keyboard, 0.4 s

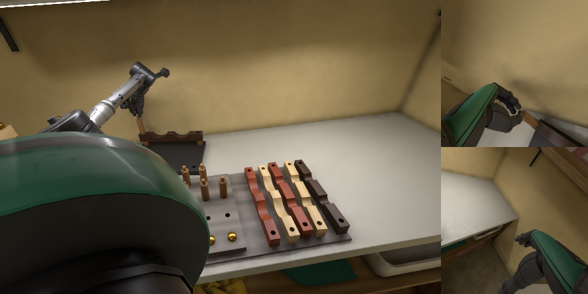R 409 188 80, 0 100 0, 82 0 57, 96, tips 15 -12 123, 21 106 124, 4 106 125, -13 107 122, -28 104 102. L -350 346 757, -15 98 12, 78 19 -60, 6, tips 16 -36 125, 24 -59 126, 7 -56 126, -10 -41 59, -21 -41 54. Base. Head 56 33. Camera 521, -3 57 82, 100 6 0

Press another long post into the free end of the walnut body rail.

L> d58 f4 s58 k1 e4 l1 z25 thumb -1 12 0 index 0 -10 0 middle 0 -14 1 ring 0 2 3 little -1 0 3
